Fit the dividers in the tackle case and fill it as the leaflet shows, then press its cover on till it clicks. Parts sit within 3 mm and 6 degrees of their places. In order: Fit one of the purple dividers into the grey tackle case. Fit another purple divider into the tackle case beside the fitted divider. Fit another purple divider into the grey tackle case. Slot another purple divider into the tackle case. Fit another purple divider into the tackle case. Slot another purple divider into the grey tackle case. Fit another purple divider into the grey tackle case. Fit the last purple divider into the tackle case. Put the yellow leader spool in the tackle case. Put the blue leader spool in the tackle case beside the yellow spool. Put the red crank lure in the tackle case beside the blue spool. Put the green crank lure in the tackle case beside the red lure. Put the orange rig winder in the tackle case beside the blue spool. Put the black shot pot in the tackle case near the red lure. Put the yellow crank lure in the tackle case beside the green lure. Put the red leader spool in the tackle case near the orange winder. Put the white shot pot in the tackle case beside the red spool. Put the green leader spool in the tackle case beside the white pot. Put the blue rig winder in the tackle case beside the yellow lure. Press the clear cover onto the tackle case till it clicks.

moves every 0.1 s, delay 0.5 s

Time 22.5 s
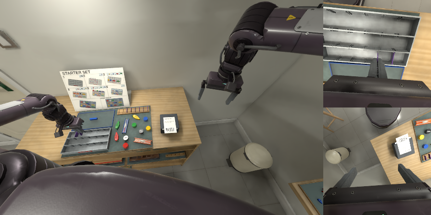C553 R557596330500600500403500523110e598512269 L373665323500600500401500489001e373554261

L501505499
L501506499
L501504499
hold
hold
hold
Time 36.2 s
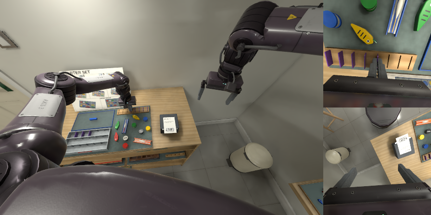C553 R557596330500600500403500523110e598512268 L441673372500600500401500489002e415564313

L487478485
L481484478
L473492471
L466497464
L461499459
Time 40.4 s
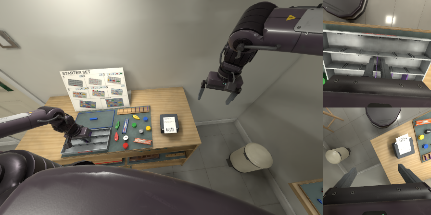C553 R557596330500600500403500523110e598512269 L384674313500600500401500489016e372555257

L508480505
L514482511
L520487517
L527493524
L534498530
L539499533
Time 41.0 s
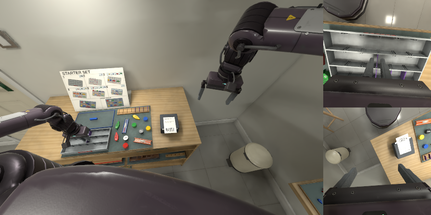C553 R557596330500600500403500523110e598512269 L384669313500600500401500489016e372554254

L541499536
L542499537
L543499537e527500551
L543498537
L543498538
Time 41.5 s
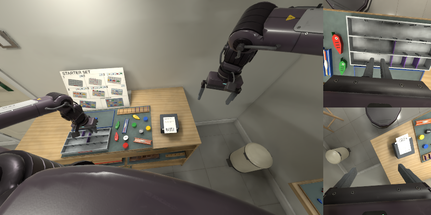C553 R557596331500600500403500523110e598512269 L397664325500600500401500489016e374555266

L543500536
L542500536
L539501534e542505533
L536502531e543505529
L529502526
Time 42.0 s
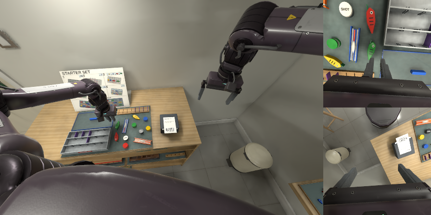C553 R557596330500600500403500523110e598512268 L420664346500600500401500489016e386555291

L523502519
L515501512
L509501506
L504500501
hold
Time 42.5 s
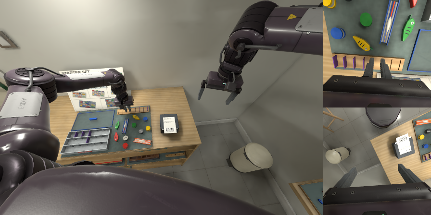C553 R557596330500600500403500523110e598512268 L441665366500600500401500489016e407558310

L500499499
hold
hold
L500504499
L500508499
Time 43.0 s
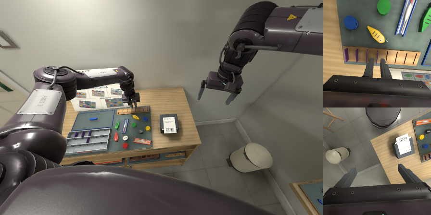C553 R557596330500600500403500523110e598512268 L449666373500600500401500489016e417560315

L500510498
L500510498
L500510498
L500509499500500500484
L501505498
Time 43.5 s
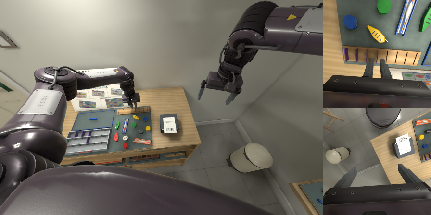C553 R557596330500600500403500523110e598512268 L449667373500600500401500489016e417561315

hold
L500499499
hold
hold
L500498498
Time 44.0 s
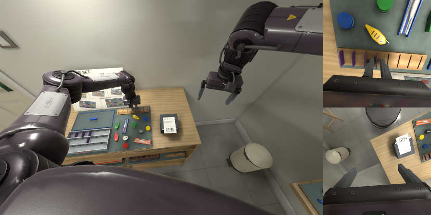C553 R557596330500600500403500523110e598512268 L449673373500600500401500489016e420565315

L500493498
L500486498
L498480495
L494476491e489485498
L487478485
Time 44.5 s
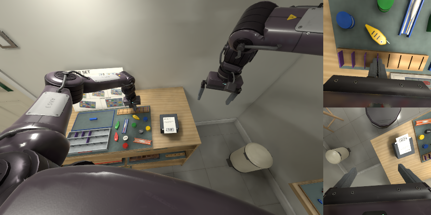C553 R557596330500600500403500523110e598512268 L449674373500600500401500489001e420565316

L481484478
L474492471
L468497464
L463499459
L461499456
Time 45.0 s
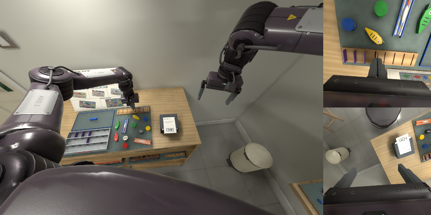C553 R557596330500600500403500523110e598512268 L447664371500600500401500489001e415560314

L460499455
L460499455
L460500455
L461502455
L463503458
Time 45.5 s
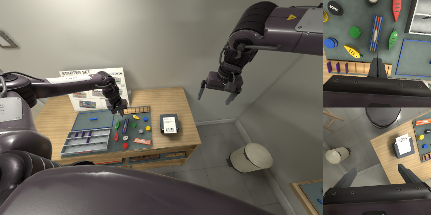C553 R557596330500600500403500523110e598512268 L430662352500600500401500489001e395556301

L466504462
L473505469
L479505476e496501476
L486504483e498502484
L492502490e499501491
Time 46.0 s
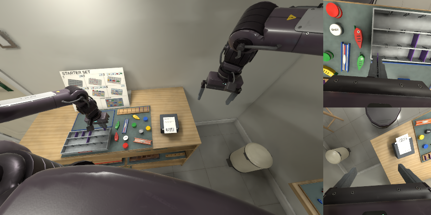C553 R557596330500600500403500523110e598512269 L408662328500600500401500489001e377555275

L497500495
hold
hold
hold
L501501498
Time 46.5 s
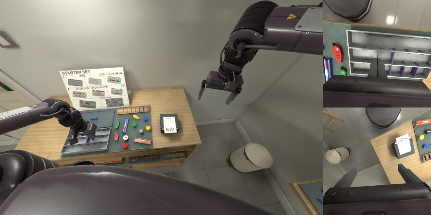C553 R557596330500600500403500523110e598512269 L395665315500600500401500489001e372555257

L500504498
L500506499
L501506499
hold
hold
hold
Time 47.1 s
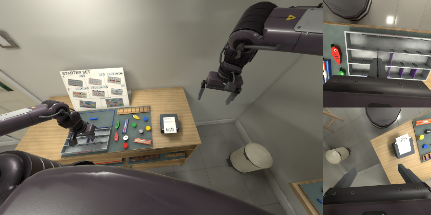C553 R557596330500600500403500523110e598512269 L395666314500600500401500489001e372555256

L500504499
L500509499
L501511499
L501510498500500500515
L501505499
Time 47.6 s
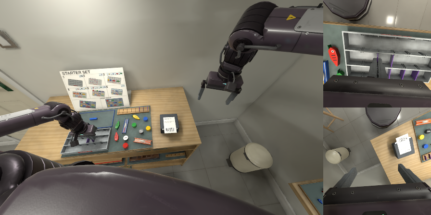C553 R557596330500600500403500523110e598512269 L395668314500600500401500489001e372555257

hold
hold
hold
hold
L500498498
